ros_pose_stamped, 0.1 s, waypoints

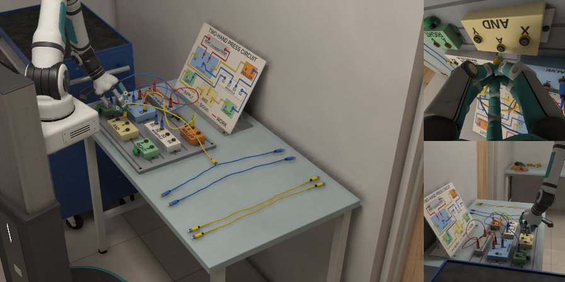R 446 168 116, 27 -50 -82, 95 25 16, 7, tips 0 -12 147, 11 -4 147, 8 10 148, -6 9 146, -10 -4 146. Base. Camera -770 -1561 1346, 58 59 -55, 71 -70 0
pose: {position: {x: 0.4459, y: 0.1679, z: 0.1160}, orientation: {x: 0.601, y: 0.743, z: -0.112, w: 0.274}}
gripper: {position: 0.0074}
thumb: {thumb_x: 0.0000, thumb_y: -0.0122, thumb_z: 0.1474}
index: {index_x: 0.0108, index_y: -0.0037, index_z: 0.1473}
middle: {middle_x: 0.0077, middle_y: 0.0097, middle_z: 0.1479}
ring: {ring_x: -0.0059, ring_y: 0.0088, ring_z: 0.1464}
little: {little_x: -0.0101, little_y: -0.0037, little_z: 0.1465}
base: {forward: 0.0000, left: 0.0000, turn_left: 0.000}

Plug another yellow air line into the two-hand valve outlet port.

pose: {position: {x: 0.4462, y: 0.1673, z: 0.1173}, orientation: {x: 0.600, y: 0.743, z: -0.112, w: 0.274}}
gripper: {position: 0.0000}
thumb: {thumb_x: 0.0000, thumb_y: -0.0098, thumb_z: 0.1463}
index: {index_x: 0.0093, index_y: -0.0036, index_z: 0.1464}
middle: {middle_x: 0.0064, middle_y: 0.0085, middle_z: 0.1470}
ring: {ring_x: -0.0066, ring_y: -0.0021, ring_z: 0.1408}
little: {little_x: -0.0020, little_y: 0.0054, little_z: 0.1400}
base: {forward: 0.0001, left: -0.0001, turn_left: -0.001}
